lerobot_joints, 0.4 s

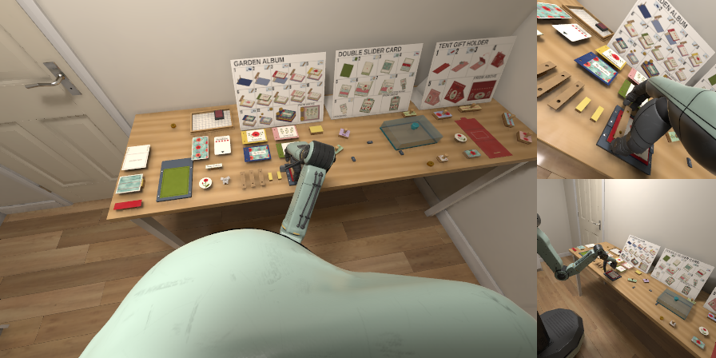R joints 42 13 118 19 -98 -24, 516 -274 52, 2 0 -100, 99 -16 2, 78, tips 20 7 149, 31 104 150, 8 104 150, -13 52 67. Torso joints 553. Base. Head -19 58. Camera 96 -23 720, 51 -18 -84, -33 -94 0
{"j1.pos": 41.6, "j2.pos": 13.3, "j3.pos": 118.4, "j4.pos": 19.4, "j5.pos": -97.7, "j6.pos": -24.0, "grip.pos": 67, "thumb_x.pos": 19.8, "thumb_y.pos": 7.3, "thumb_z.pos": 148.7, "index_x.pos": 30.9, "index_y.pos": 103.9, "index_z.pos": 150.0, "middle_x.pos": 7.9, "middle_y.pos": 104.0, "middle_z.pos": 149.9, "ring_x.pos": -13.5, "ring_y.pos": 51.5, "ring_z.pos": 67.5, "t1.pos": 553.4, "forward.pos": 0.0, "left.pos": 0.0, "turn_left.pos": 0.0, "pan.pos": -19.2, "tilt.pos": 57.6}

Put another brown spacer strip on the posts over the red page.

{"j1.pos": 41.5, "j2.pos": 12.9, "j3.pos": 118.3, "j4.pos": 19.3, "j5.pos": -97.3, "j6.pos": -24.0, "grip.pos": 55, "thumb_x.pos": 20.7, "thumb_y.pos": 15.3, "thumb_z.pos": 148.7, "index_x.pos": 29.9, "index_y.pos": 100.1, "index_z.pos": 150.1, "middle_x.pos": 8.1, "middle_y.pos": 100.0, "middle_z.pos": 149.9, "ring_x.pos": -13.4, "ring_y.pos": 50.7, "ring_z.pos": 68.0, "t1.pos": 553.3, "forward.pos": 0.0, "left.pos": 0.0, "turn_left.pos": 0.0, "pan.pos": -19.2, "tilt.pos": 57.6}
